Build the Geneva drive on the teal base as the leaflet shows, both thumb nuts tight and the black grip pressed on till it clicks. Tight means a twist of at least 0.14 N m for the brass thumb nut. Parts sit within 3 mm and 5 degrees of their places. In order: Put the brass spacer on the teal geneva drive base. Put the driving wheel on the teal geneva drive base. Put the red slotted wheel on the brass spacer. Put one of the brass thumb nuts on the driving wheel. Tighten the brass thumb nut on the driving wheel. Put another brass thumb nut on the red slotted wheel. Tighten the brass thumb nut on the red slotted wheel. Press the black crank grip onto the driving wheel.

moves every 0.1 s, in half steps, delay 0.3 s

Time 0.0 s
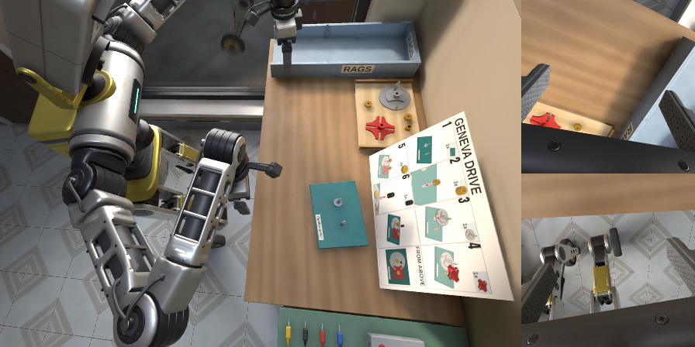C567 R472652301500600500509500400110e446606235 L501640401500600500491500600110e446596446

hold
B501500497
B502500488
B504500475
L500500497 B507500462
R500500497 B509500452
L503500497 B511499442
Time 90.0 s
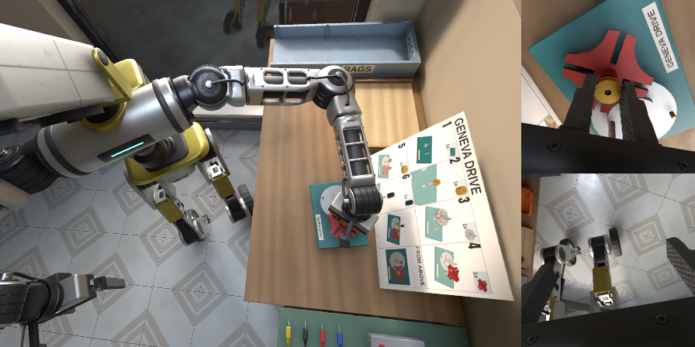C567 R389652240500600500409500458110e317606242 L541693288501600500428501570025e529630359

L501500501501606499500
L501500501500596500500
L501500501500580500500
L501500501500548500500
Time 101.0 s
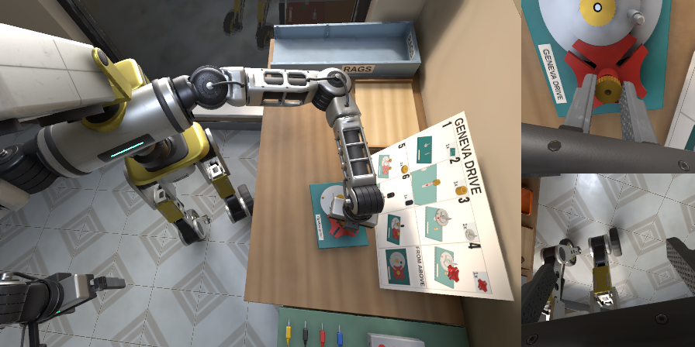C567 R389652240500600500409500458110e317606242 L541693288500600500596500472024e529632359

L499500501500606500500
L499500501500610500500
L499500501500612500500
L499500501499614499500
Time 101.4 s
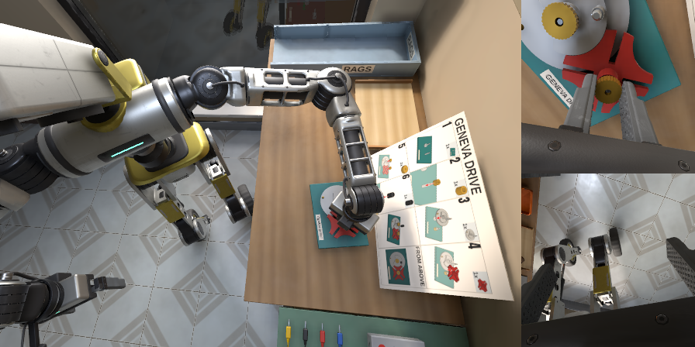C567 R389652240500600500409500458110e317606242 L541693288500600500569500427024e529631359

L499500501499612499500e503488500
L500500503501612499500
L500500503500612500500
L500500503500614500500
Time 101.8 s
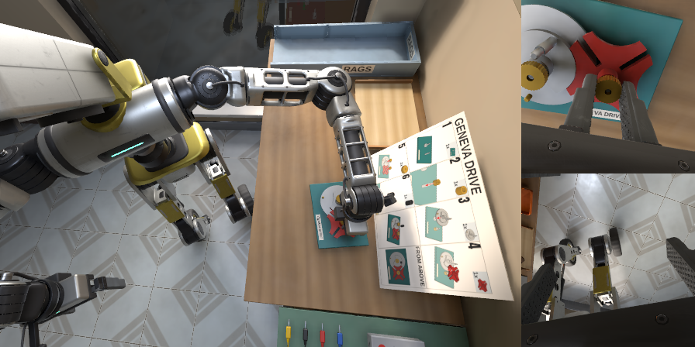C567 R389652240500600500409500458110e317606242 L541693288500600499492499400024e529631359

L500500503499614499500
L500500503499612499500
L500500503501612499500
L501500501501612499500
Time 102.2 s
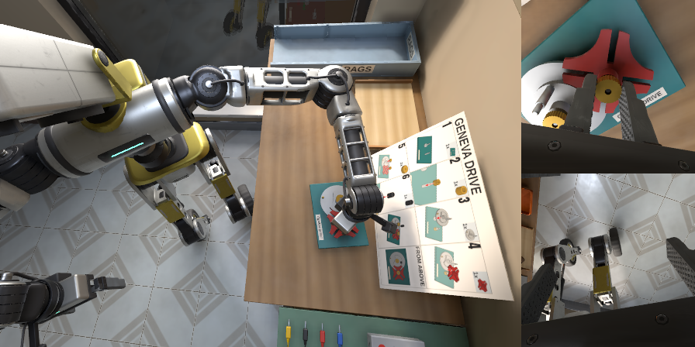C567 R389652240500600500409500458110e317606242 L541693288500600499420499439024e529630359

L501500501500612500500
L501500501499612499500
L501500501500614497500
L501500501500614497500
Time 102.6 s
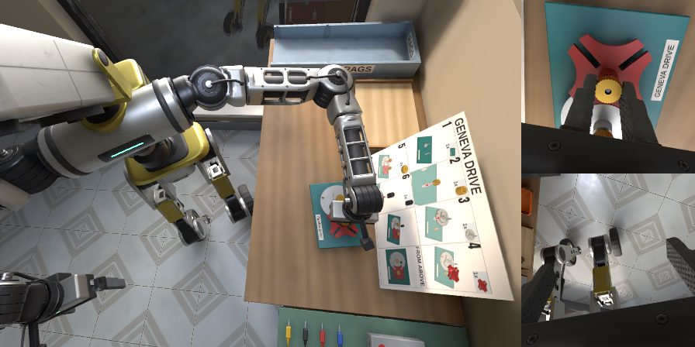C567 R389652240500600500409500458110e317606242 L541693288500600499402500518024e529629359

L501500501500612497500
L500500500499612499500
L500500500499612499500
L500500500499612499500
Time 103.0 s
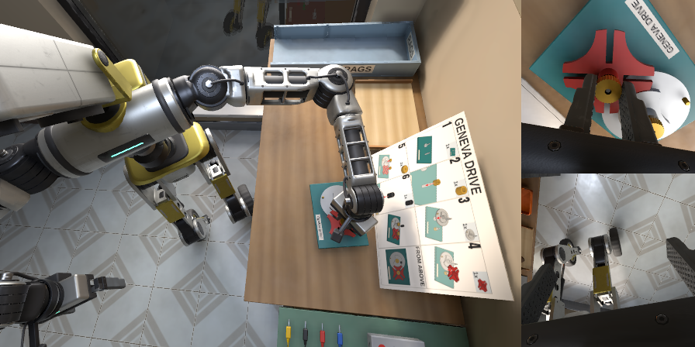C567 R389652240500600500409500458110e317606242 L541693288500600499448501585024e529629359

L500500500499612499500
L500500500499602499500
L500500500500584500500e501492499
L499500501500552500500
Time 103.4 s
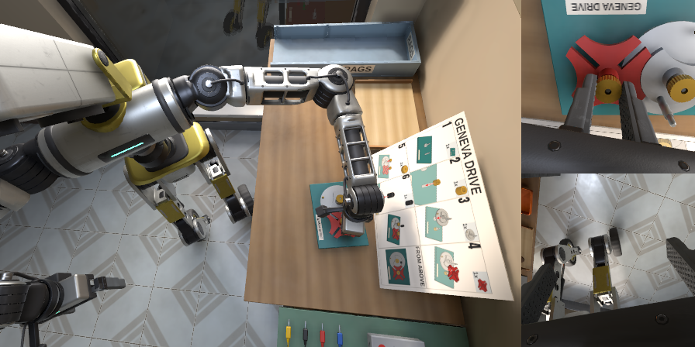C567 R389652240500600500409500458110e317606242 L541693288499600499528501596024e529629359

hold
hold
L500500500500502500500
hold
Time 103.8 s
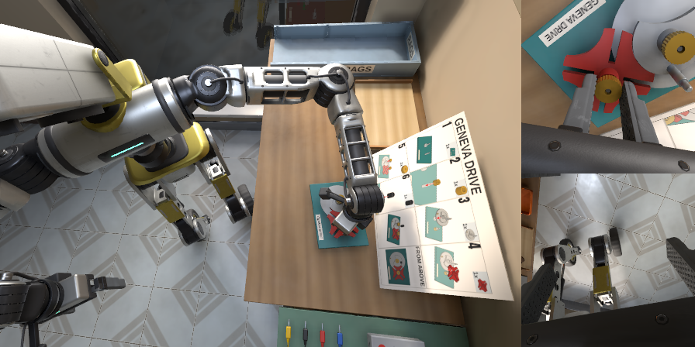C567 R389652240500600500409500458110e317606242 L541693288499600499570501571025e529628359

hold
L500500500500500500510
hold
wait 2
L500496500
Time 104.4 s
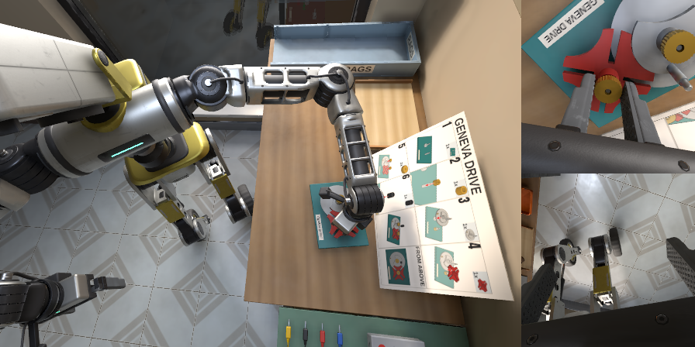C567 R389652240500600500409500458110e317606242 L541693288499600499570501571035e529628359

L500472503
L503448511500494500500
L509444541498472507500
L517458575498448513500
L522478598498434516500
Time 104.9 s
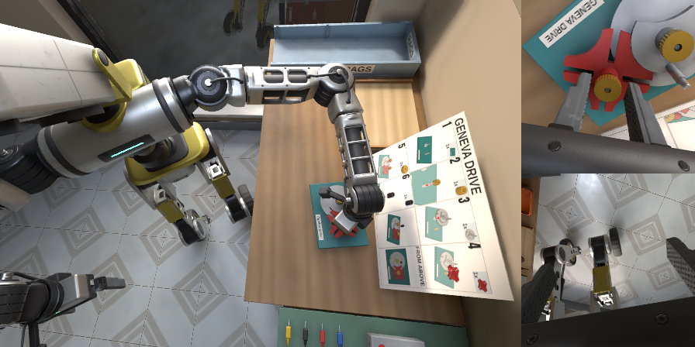C567 R389652240500600500409500458110e317606242 L541691288499600499571501571035e529627359

L525492604497428517500
L525500606497426517500
L525500606497426517500
L525498604497428517500
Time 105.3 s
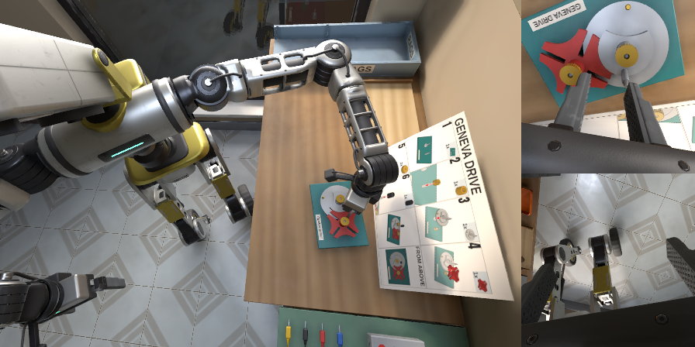C567 R389652240500600500409500458110e317606242 L544682302493600496543506590035e528620373

L528498604497428517500
L528500604497426517500e458466554
L531500604497426517500
L534500598496426515500
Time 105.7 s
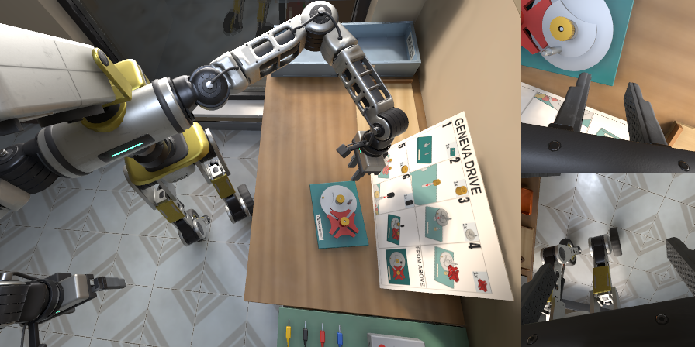C567 R389652240500600500409500458110e317606242 L549681325484598487488511599035e520608390

L541500591496424515500
L551498579493424515500
L561498563491424514500
L573500544490422510500
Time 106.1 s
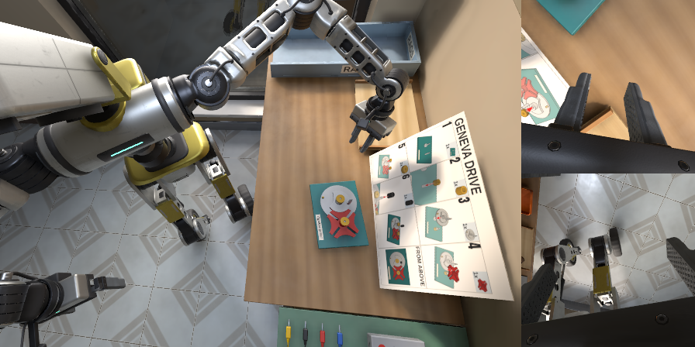C567 R389652240500600500409500458110e317605242 L556681347483595475436509577035e511602400

L584500527490422507500
L599498504487424504500
L609500486486426503500
L612506475486428500500
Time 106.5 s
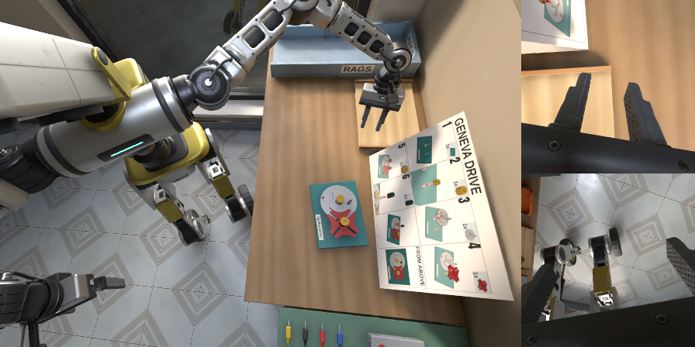C567 R389652240500600500409500458110e317605242 L569681361492592461404504528035e510602402

L608514473487432498500
L575528480492452497500
L541538488496474499500
L517526495499490499500
